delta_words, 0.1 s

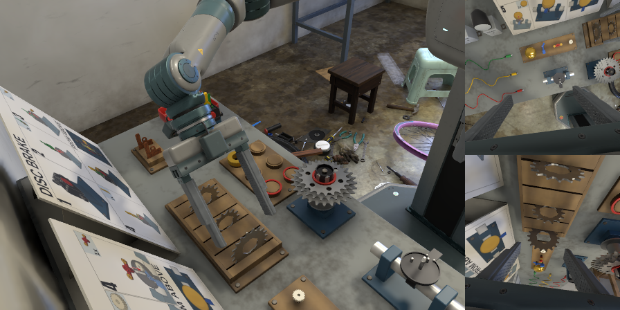R -21 496 396, 38 77 -52, 80 0 60, 92. L 253 267 235, 0 100 0, -50 0 87, 128. Base. Camera 1430, -5 66 75, 100 8 0

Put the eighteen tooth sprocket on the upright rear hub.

R down 5 L right 0 tipaway 0 B500500500
